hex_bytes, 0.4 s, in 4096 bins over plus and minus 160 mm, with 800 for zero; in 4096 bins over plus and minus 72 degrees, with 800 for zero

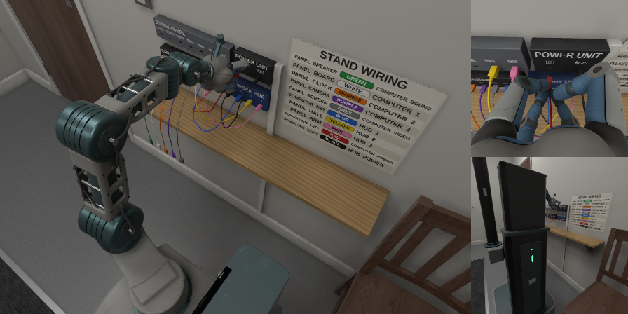R -12 645 818, 44 60 66, 35 56 -75, 9, tips 0 -13 157, 21 0 125, 0 14 160, -15 0 160. Base. Camera 1693, 0 80 61, 100 0 0

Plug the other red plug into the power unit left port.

8457C487B80980E813FFF800800800800800800800800800800800800800800800
